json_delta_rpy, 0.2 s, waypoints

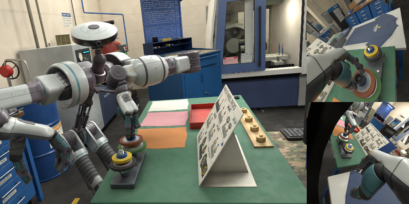R 583 -656 226, 0 -1 -100, 32 95 -1, 58, tips 21 18 154, 30 97 155, 6 97 155. L 507 -222 144, 0 0 -100, -92 40 0, 6, tips -1 -38 153, 43 -74 155, 9 -55 88. Base. Camera 1184 -946 546, -57 77 -28, 82 57 -11

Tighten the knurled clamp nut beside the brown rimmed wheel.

{"right": {"position": {"x": 0.2, "y": 0.1, "z": 0.0}, "thumb": {"thumb_x": 0.1, "thumb_y": -0.2, "thumb_z": 0.0}, "index": {"index_x": 0.0, "index_y": 0.2, "index_z": 0.0}, "middle": {"middle_x": 0.0, "middle_y": 0.1, "middle_z": 0.0}}, "left": {"position": {"x": 0.4, "y": 0.1, "z": -0.8}, "rotation": {"roll": -0.1, "pitch": 0.0, "yaw": 0.0}, "grip": 0.12, "thumb": {"thumb_x": 4.0, "thumb_y": 6.0, "thumb_z": 0.0}, "index": {"index_x": -3.0, "index_y": -6.6, "index_z": 0.0}, "middle": {"middle_x": 0.0, "middle_y": 0.0, "middle_z": 0.1}}}
